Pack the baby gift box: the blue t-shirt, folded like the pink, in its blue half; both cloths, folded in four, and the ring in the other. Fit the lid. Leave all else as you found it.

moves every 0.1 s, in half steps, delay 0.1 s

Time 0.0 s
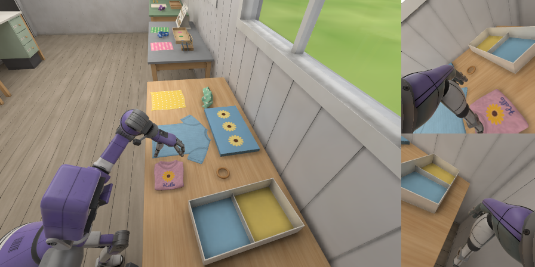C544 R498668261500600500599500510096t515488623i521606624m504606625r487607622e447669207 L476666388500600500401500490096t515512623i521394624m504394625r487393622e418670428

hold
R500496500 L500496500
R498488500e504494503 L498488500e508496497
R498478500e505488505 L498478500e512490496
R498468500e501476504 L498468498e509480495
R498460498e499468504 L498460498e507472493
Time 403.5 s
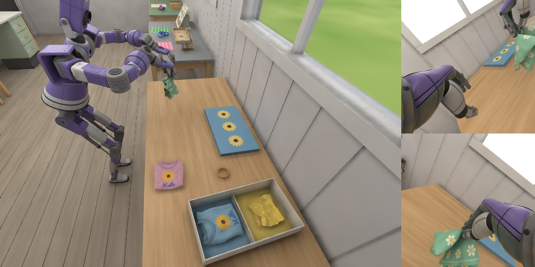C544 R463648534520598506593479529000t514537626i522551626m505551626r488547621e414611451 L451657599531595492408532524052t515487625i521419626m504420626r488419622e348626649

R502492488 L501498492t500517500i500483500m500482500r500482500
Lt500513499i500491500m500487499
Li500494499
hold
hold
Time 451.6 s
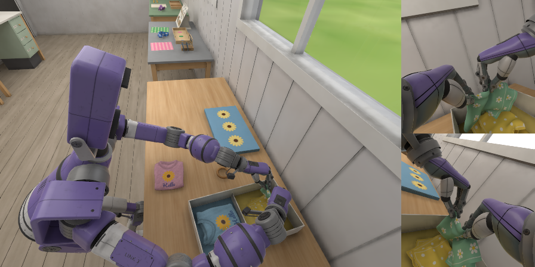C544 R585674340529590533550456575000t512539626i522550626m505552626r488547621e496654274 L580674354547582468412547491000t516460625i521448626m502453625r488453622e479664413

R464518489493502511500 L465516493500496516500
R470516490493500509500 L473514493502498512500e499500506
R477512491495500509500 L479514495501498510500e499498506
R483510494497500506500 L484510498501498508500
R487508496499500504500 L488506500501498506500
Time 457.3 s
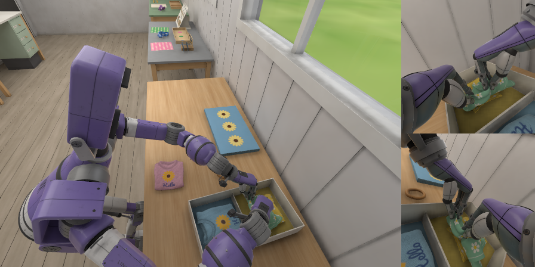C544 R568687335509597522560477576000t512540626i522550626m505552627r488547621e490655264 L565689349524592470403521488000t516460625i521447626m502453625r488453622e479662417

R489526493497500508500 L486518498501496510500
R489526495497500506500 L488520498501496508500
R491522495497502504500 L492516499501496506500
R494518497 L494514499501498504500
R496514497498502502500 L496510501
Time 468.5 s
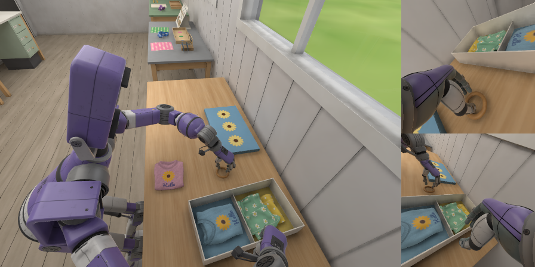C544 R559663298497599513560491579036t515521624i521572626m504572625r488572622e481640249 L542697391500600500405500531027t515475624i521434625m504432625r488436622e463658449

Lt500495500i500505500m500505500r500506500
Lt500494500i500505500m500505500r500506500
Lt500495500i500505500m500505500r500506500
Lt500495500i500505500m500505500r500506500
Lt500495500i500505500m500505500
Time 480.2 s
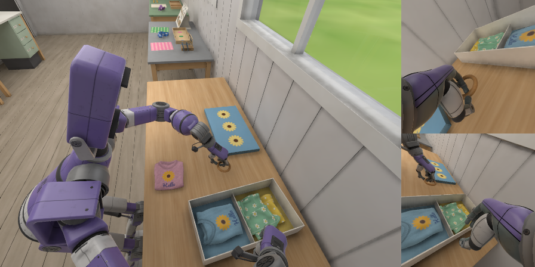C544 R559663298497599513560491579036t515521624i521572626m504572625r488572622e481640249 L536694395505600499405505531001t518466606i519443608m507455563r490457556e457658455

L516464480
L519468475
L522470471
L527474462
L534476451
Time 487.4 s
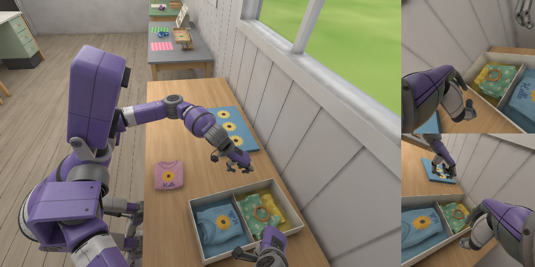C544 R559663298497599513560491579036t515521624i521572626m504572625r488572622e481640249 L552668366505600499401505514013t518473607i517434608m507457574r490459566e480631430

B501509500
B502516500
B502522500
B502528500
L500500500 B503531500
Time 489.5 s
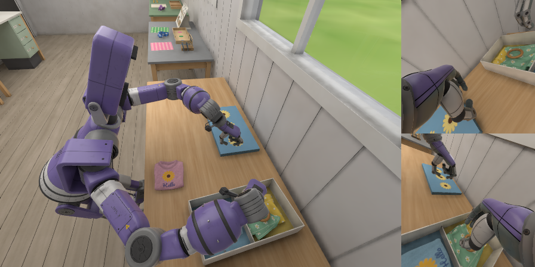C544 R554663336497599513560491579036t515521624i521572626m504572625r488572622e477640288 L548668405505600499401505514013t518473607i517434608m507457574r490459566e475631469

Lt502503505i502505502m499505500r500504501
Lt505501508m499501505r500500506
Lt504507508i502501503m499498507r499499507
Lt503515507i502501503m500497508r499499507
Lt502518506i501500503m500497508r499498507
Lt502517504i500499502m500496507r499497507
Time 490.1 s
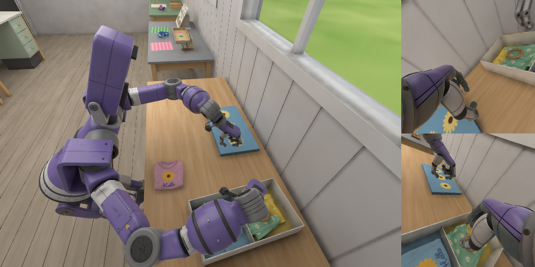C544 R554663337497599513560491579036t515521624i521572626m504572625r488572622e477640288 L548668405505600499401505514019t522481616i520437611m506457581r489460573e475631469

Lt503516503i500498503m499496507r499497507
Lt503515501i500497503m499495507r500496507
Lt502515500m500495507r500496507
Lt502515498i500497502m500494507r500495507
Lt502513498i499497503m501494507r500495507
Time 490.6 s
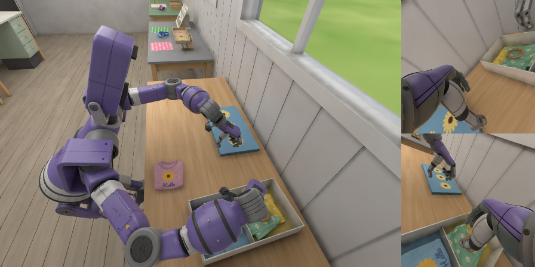C544 R554663337497599513560491579036t515521624i521572626m504572625r488572622e477640288 L548668405505600499401505514050t526507621i521434616m505451593r488455584e475631469

Lt502511497i499498502m501493507r500494507
Lt503508498i500498502m500493506r500494506
Rt500497501i499505501m500496498r500499500 Lt503507497i500497502m499492506r500493506
Rt500487502i498516502m500483487r500489495 Lt504506497i500497502m499492506r500493506
Rt500476501i496526500m501473469r501471475 Lt507505497i500497502m500491505r500493506
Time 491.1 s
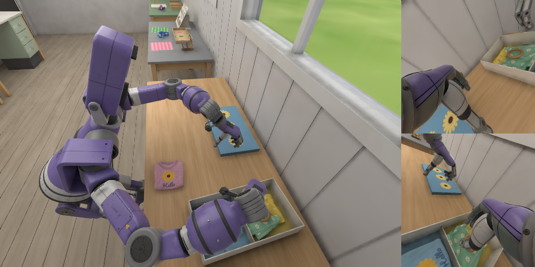C544 R554663337497599513560491579037t515520625i521573626m504571625r488572622e477640288 L548668405505600499401505514075t530525618i520429620m505440604r488446595e475631469

Rt500472498i495525497m502477461r502469455 Lt507503498i500497502m500491505r500492505
Rt500480496i496516496m502489468r501483458 Lt510503497i500497502m500490504r500492505
Rm501498484r501496475 Lt513505494i500497501m500490504r500491504
Rm500499493r501501489 Lt513505493i500496501m500490503r500491504
Rm500500495r500500494 Lt514504493i500496501m500491503r500493503
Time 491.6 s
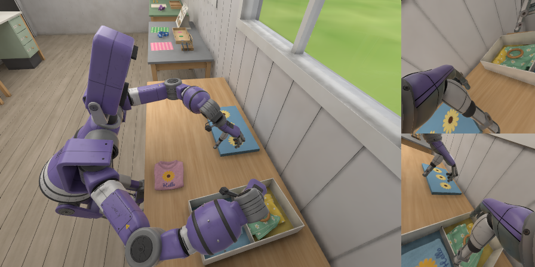C544 R554663337497599513560491579069t515489623i515603625m506543579r490540572e477640288 L548668405505600499401505514085t544525615i520424623m505425612r488433604e475631469

Rm500501496 Lt511501495i500497501m500493503r500495503
Rm500501498r500500498 Lt509500496i500498501m500495503r500497503
Lt511500494i500498501m500496502r500498503
Lt510499495i500498501m500496502r500498503
Lt509499495i500497501m500496502r500497503
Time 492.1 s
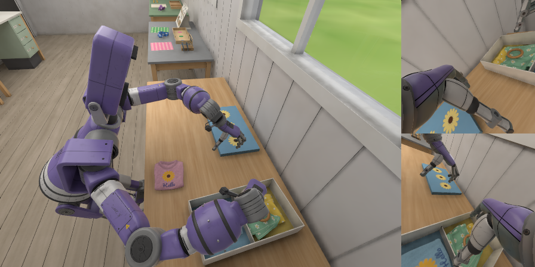C544 R554663337497599513560491579070t515488623i515603624m506544574r490540566e477640288 L548668405505600499401505514096t563528606i520419624m505414617r488425610e475631469

Lt509499495i500497501m500497502r500497503
Lt509499495i500497501m500497502r500497502
Lt508498496i500497501m500497502r500496502
Lt510498493i500496501m500497502r500496502
Lt511499490i500496500m500497502r500497502
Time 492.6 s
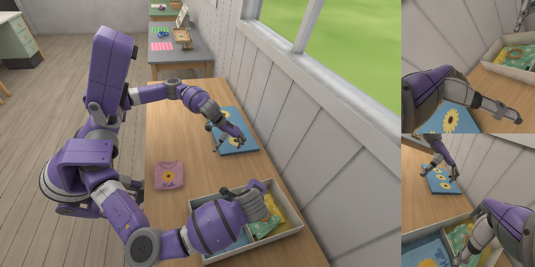C544 R554663337497599513560491579071t515488623i515603624m506544574r490540566e477640288 L548668405505600499401505514096t578523600i520414626m505408620r488420614e475631469

Lt510499490i500495500m499497502r500497502
Lt508498492i500496500m499496502r500497502
Lt506498495i500497500m500496501r500497502
Lt505498496i500497500m500496501r500497502
Lt505498495i500497500m500496501r500496502
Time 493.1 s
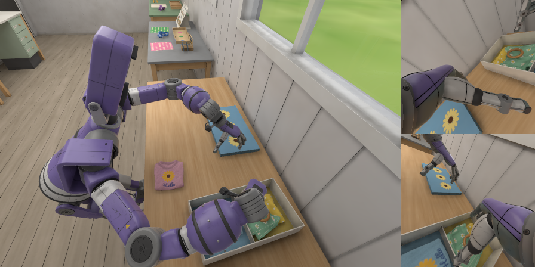C544 R554663337497599513560491579071t515488623i515603624m506544574r490540566e477640288 L548668405505600499401505514096t593521587i521408626m504402623r488414617e475631469

Lt507497493i500497500m500496501r500496501
Lt506498493i500497500m500496501r500496501
Lt506498493i500496499m500496501r500496501
Lt507497491i500496499m500497501r500497501
Lt506496491i500496499r500497501
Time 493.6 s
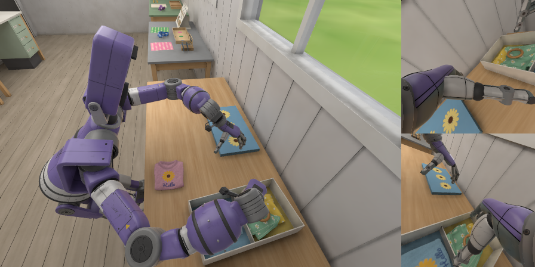C544 R554663337497599513560491579071t515488623i515603624m506544574r490540566e477640288 L548668405505600499401505514096t603516577i521402626m504395625r488407620e475631469

Lt507497488i500498500r500497501
Lt505498490i500499500r500496501
Li500497499r500496501
Lt504497493i501496499r500496501
Lt503498494i500497499r500496500
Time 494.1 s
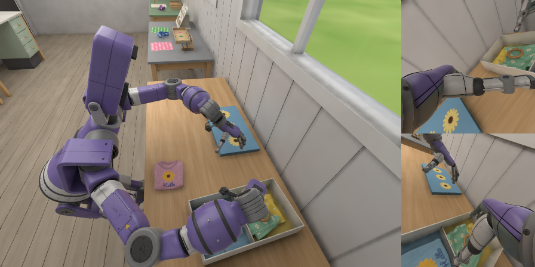C544 R554663337497599513560491579071t515488623i515603624m506544574r490540566e477640288 L548668405505600499401505514096t612510563i521398625m504394625r488402621e475631469

Lt504497492r500495500
Lt504496490r500495500
Lt504496489i500499500
Lt503497488r500498500
Lt503496489
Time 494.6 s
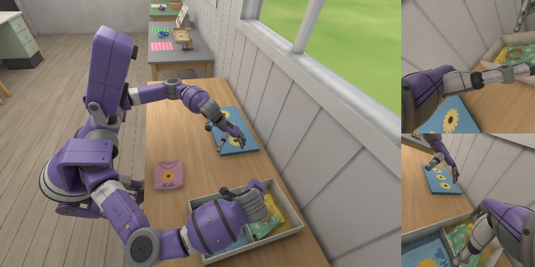C544 R554663337497599513560491579071t515488623i515603624m506544574r490540566e477640288 L548668405505600499401505514094t618503550i521394624m504394625r488395622e475631469

Lt502496490
Lt502496492
Lt501496493
hold
hold
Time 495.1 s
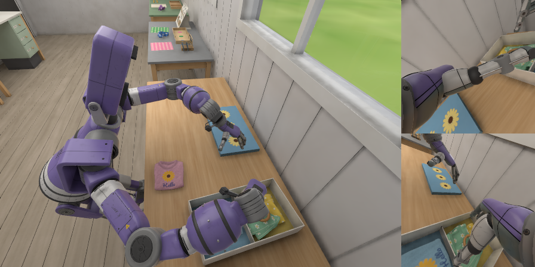C544 R554663337497599513560491579071t515488623i515603624m506544574r490540566e477640288 L548668405505600499401505514088t622497535i521395624m504394625r488394622e475631469

hold
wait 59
R499500506 L501500508
R496500513500502500500 L502500518500498498500
R493502521500504502500 L502500528500496498500
R491502525500506502500 L503500536500494498500
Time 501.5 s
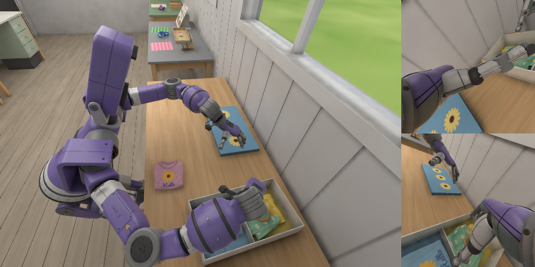C544 R554663338497599513561491579071t515488623i515604624m506544574r490540566e477640288 L548668407506600499401506513086t622496533i521395624m504394625r488394622e475631470

R490502532500506502500 L506502544499494496500
R487502538500508502500 L507504552499494496500
R484502546500510502500 L508504561499494496500
R481504555502510502500 L509504569499492494500
R480506561502512502500 L510506575499490494500e475502540
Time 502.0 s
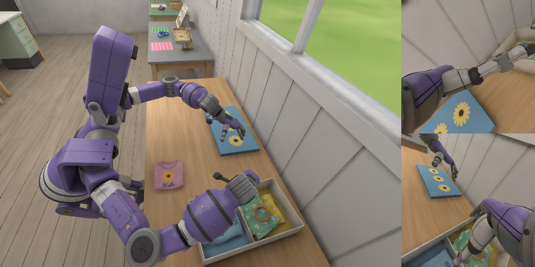C544 R550663348496599514567492574071t515488623i515604624m506544574r490540566e477641288 L550668421509600499401510507086t622496533i521395624m504394625r488394622e471633478

R477508568502514502500 L511508581501490494500
R475508572503514504500 L513510585501490494500
R474510576503514504500 L515510585499490494500
R476510578501514504500e521502523 L515512585499490494500
R474510578503514504500e524500527 L515512583501492494500
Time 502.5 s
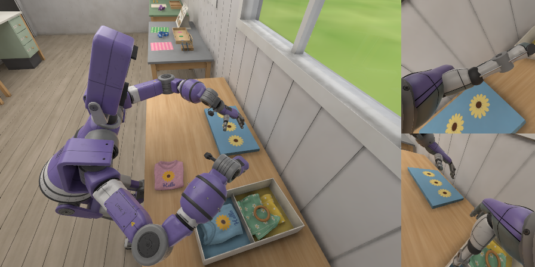C544 R544666367495599516576493564071t515488623i515604624m506544574r490540566e479643291 L554670443515599500401515498086t622496533i521395624m504394625r488394622e464635488

R474510578503514504500e524502529 L517512581501492494500
R472512580503514504500e527504535 L517514581501492494500
R471514588502516502500 L519518586501490494500
R470514593502518502500 L524522590501490494500
R467516599503518504500 L526526591499490494500e489508509
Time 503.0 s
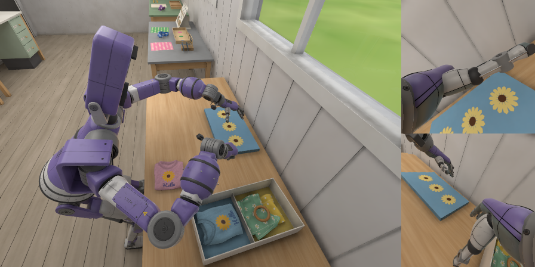C544 R537669390495598518584494553071t515488623i515604624m506544574r490540566e487643300 L559674465520598502403520490086t622496533i521395624m504394625r488394622e458638495

R465520603503518504500 L526530593501492494500
R465520603504518503500 L526530589501492494500
R465522603504520503500 L526534589501492494500
R469522599503518504500e526510591 L525534581501492494500
R470524591502516502500e518510588 L521534570501494496500
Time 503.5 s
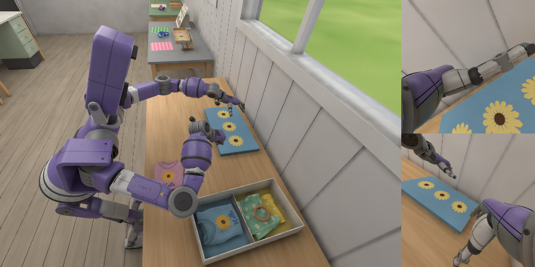C544 R528674417495597522593496538071t515488623i515604624m506544574r490540566e496648322 L566683489525597504405525483086t622496533i521395624m504394625r488394622e457642495

R470524583504514501500e511512583 L520534558501494496500
R473526574504514501500e506512574 L516530548
R480526563502512502500 L512528533
R483524553502508500500 L507524521
R484526546502508500500 L506522513
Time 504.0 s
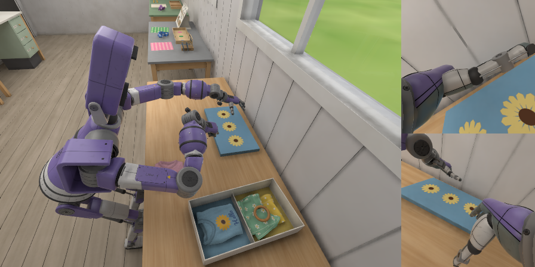C544 R522681437496597525597498526071t515488623i515604624m506544574r490540566e499650342 L571691502527596505406527480086t622496533i521395624m504394625r488394622e460646491

R486528544502508502500 L506520511
R488528544502508502500 L503522510
R487528540502506500500 L503522508
R489530536500506500500 L503520510
R490530532500506500500 L503518508
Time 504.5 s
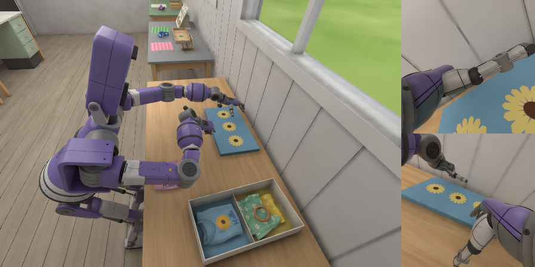C544 R518688449497596527598498520071t515488623i515604624m506544574r490540566e498655355 L572696505527596505406527480086t622496533i521395624m504394625r488394622e462648488

R491528527502504500500 L503516504
R493526521502504500500 L503516504
R496522515e496504513 L503512504
R497520510 L502510502
R499516508 L500508502
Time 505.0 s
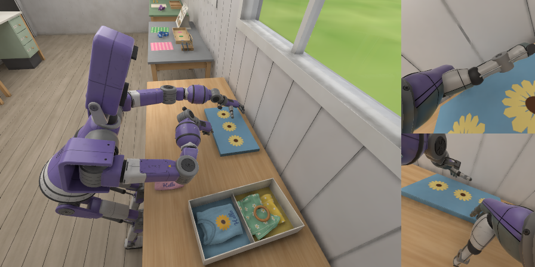C544 R517695454498596527599498516071t515488623i515604624m506544574r490540566e495658361 L572700506527596506406527480086t622496533i521395624m504394625r488394622e464650485

R499516506 L500508500
R498512502
R500508500 L500502500
L500502500
hold
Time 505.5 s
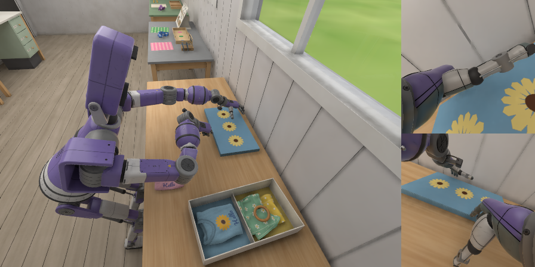C544 R516698455498596527599498516071t515488623i515604624m506544574r490540566e495659362 L572702506527596506406527480086t622496533i521395624m504394625r488394622e465651484

hold
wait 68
R500508500 L500508500
R500518500 L500518500
R500524500 L500524500
R500524500 L500526500
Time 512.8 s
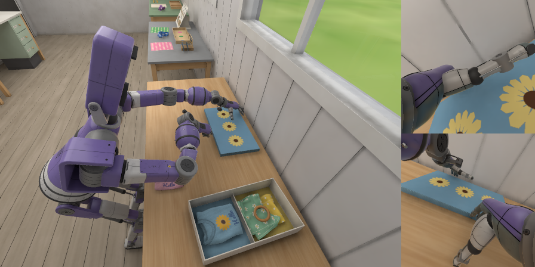C544 R516700455498596527599498516071t515488623i515604624m506544574r490540566e494661362 L572704506527596505406527480086t622496533i521395624m504394625r488394622e465652483

R500522500 L500524500
R500518500 L500518500
R502512500 L498512500
L494508501
R504502499500502500500 L490506501i501502501
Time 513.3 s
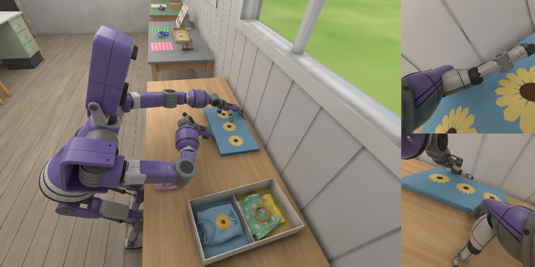C544 R517705455498596527599498516071t515488623i515604624m506544574r490540566e493663362 L572708506528596506406528480087t622496533i521393624m504394625r488394622e466654481

R504500497 L484504502i501504501
R499500494500502500500 L480504505498502502500i500507502
R497500490500504500500i500503499 L477504507i500508503
R496500488 L475502507498504502500i499506502e474494534
R494500487500504502500i500505498 L469502508499504504500
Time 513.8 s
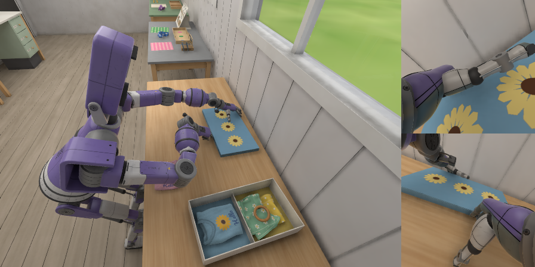C544 R516705454498596528599498514070t515488623i515602625m506544574r490540566e493664361 L568708507527596505406528481087t622496533i522394624m504394625r488394622e461655487

R494500485500506502500 L465502509499506504500i498506502
R494500483502506500500i501505498 L461504509499506504500
R493500481502506500500e504498483 L453502510499506504500
R493500479500506500500i501506498 L450502506497506504500i501504501
R497500476500506500500 L448504507497508504500i502502500
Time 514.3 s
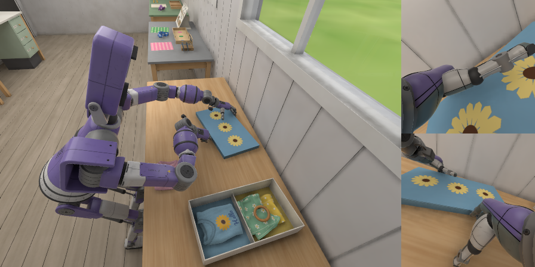C544 R515705449499596529600498509070t515488623i515603625m506544574r490540566e494665358 L558707509526597503404526486085t622496533i519396625m504394625r488394622e452653497

R497502476500508500500i500506498 L446504503497508506500i504499499
R497500476500508500500i501504498 L448504501497508506500i505493498
R499500476500508500500 L447506499497508506500i504493498
R499500476500506500500i501503499 L447504497497508506500i501494498
R499502474500506500500 L447500497499508504500i497497499
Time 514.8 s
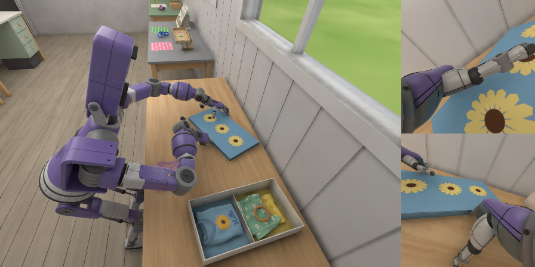C544 R514705443501596529600498502072t515488623i516606624m506544574r490540566e494666353 L545708510522598499403522492088t622496533i524390623m504394625r488394622e439652506

R501500474500508500500 L449498495499508504500i494503501
R503500473500508500500i500502499 L449500493497508504500i493509503
R505500475500508500500i499500500 L450498490497508504500i495510503
R505502475500506500500i500499500e502496482 L452500488497508504500e460482515
R507500475500506500500 L452502484499508504500
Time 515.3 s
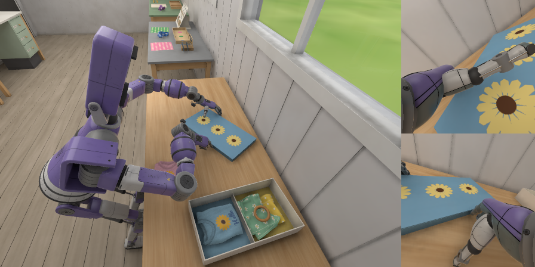C544 R514705436504596529600498495073t515488623i515608623m506544574r490540566e494667348 L532707508519598496402519498086t622496533i516395624m504394625r488394622e427650512

R507500475500508500500 L454500484499506504500
R507502477502508502500i501500500 L453500482497506504500
R509500477502508500500 L455500482497508504500
R511500476500508500500i500500501 L457500477499508504500
R513500478500506500500 L459498477499508504500
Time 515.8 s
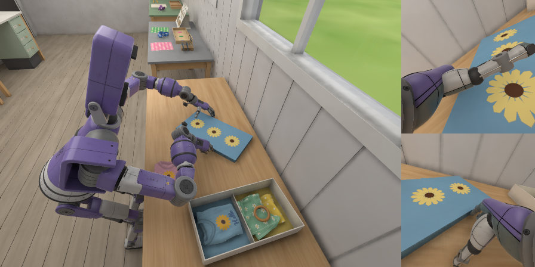C544 R516705429506595530599498488072t515488623i515606623m506544574r490540566e494667343 L519707504516599493401516504086t622496533i516396624m504394625r488394622e417646515

R513500478500506500500 L460498475499508504500
R514500480500506500500 L462500475499508504500
R514500480500508500500i501500500 L467500476499506504500
R512500484500506500500e502494488 L471500478499506504500
R510500487500504500500i500499500 L475498479499506504500
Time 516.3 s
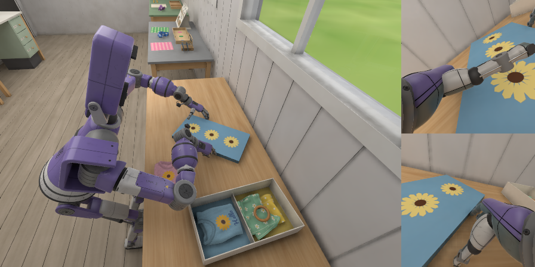C544 R520705424507595530598498481072t515488623i515606623m506544574r490540566e493667339 L509707497512599492401513510085t622496533i516397624m504394625r488394622e409643516

R511500489500504500500 L477500481499504504500
R509500489500504500500 L482500482498504502500
R507500491500504500500i500499500 L486500486
R505500495i500498501 L491500491498502502500
R506500497i500500501 L493500493
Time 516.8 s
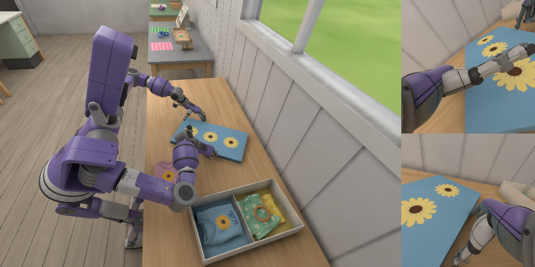C544 R522705421508595529598498478071t515488623i515604624m506544574r490540566e493667337 L504706493510599490401511513085t622496533i516397625m504394625r488394622e405642517

Ri500501500 L495500495500502500500
Ri500502499
R500500500i501502499
hold
Ri501505498
hold
Ri501506498
Ri501506498
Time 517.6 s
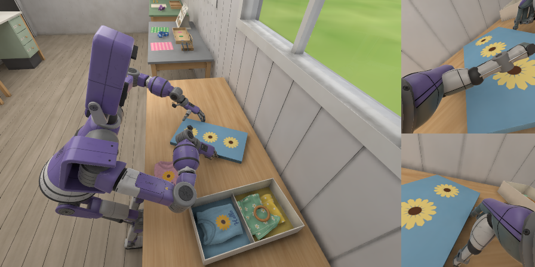C544 R523705420508595529597498478070t515488623i515603625m506544574r490540566e493666336 L503706492509599490402511514085t622496533i516398625m504394625r488394622e405642517

Ri500506498
Ri500504498
hold
hold
Ri501500500
